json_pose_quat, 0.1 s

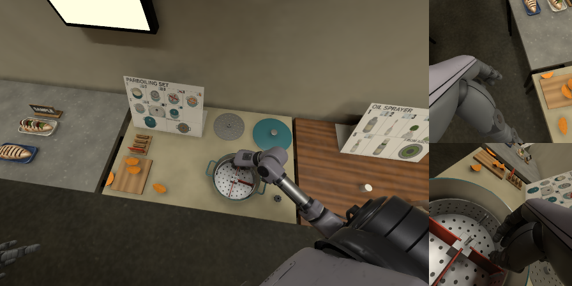R 331 -263 126, 4 1 -100, 78 63 4, 14, tips 15 32 124, 22 61 125, 5 61 125, -11 40 66, -27 38 59. L 426 385 446, 3 -51 -86, -47 -77 44, 96, tips 15 12 123, 26 -105 124, 5 -106 125, -16 -106 122, -40 -102 103. Base. Head -35 66. Camera 209 -34 933, 33 -23 -91, -57 -82 0
{"right": {"position": [0.331, -0.263, 0.126], "rotation": [0.017, 0.432, 0.902, 0.016], "gripper": 0.014, "thumb": [0.015, 0.032, 0.124], "index": [0.022, 0.061, 0.125], "middle": [0.005, 0.061, 0.125], "ring": [-0.011, 0.040, 0.066], "little": [-0.027, 0.038, 0.059]}, "left": {"position": [0.426, 0.385, 0.446], "rotation": [0.254, 0.936, -0.229, 0.079], "gripper": 0.096, "thumb": [0.015, 0.012, 0.123], "index": [0.026, -0.105, 0.124], "middle": [0.005, -0.106, 0.125], "ring": [-0.016, -0.106, 0.122], "little": [-0.040, -0.102, 0.103]}, "base": [0.000, 0.000, 0.000], "head": [-0.612, 1.152]}

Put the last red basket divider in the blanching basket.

{"right": {"position": [0.341, -0.267, 0.160], "rotation": [0.041, 0.396, 0.917, 0.012], "middle": [0.005, 0.060, 0.125]}}
